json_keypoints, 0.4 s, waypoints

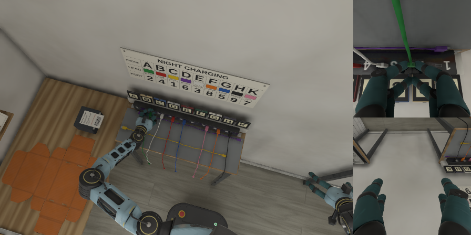R 389 -349 1230, 57 0 -82, 0 100 0, 112, tips 19 -66 131, 19 66 131, -19 66 131, -19 -66 131. L 583 430 908, 86 0 -51, 1 100 1, 9, tips 19 11 130, 19 -14 130, -19 -5 130, -19 5 130. Base. Camera 150 156 2227, 32 9 -94, 27 -96 0
{"right": {"points": [320.6, -349.1, 1328.3, 389.2, -414.9, 1229.8, 389.3, -283.2, 1229.9], "thumb": [18.6, -65.9, 131.1], "index": [18.6, 65.8, 131.2], "middle": [-18.6, 65.8, 131.2], "ring": [-18.6, -65.8, 131.2]}, "left": {"points": [479.5, 430.3, 969.6, 582.7, 444.9, 908.4, 582.5, 415.9, 908.0], "thumb": [19.0, 11.3, 129.8], "index": [18.6, -13.9, 130.4], "middle": [-18.6, -5.1, 129.6], "ring": [-18.6, 4.5, 129.8]}, "base": [0.0, 0.0, 0.000]}

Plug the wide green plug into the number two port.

{"right": {"points": [321.1, -349.2, 1328.2, 389.6, -415.0, 1229.6, 389.6, -283.3, 1229.8], "thumb": [18.6, -65.8, 131.2], "index": [18.6, 65.7, 131.2], "middle": [-18.6, 65.7, 131.2], "ring": [-18.6, -65.7, 131.2]}, "left": {"points": [487.4, 431.4, 970.1, 590.9, 441.6, 909.5, 590.8, 421.6, 909.2], "thumb": [18.8, -10.0, 118.3], "index": [18.6, 21.1, 108.4], "middle": [-18.6, 25.7, 106.7], "ring": [-18.6, -26.2, 106.9]}}
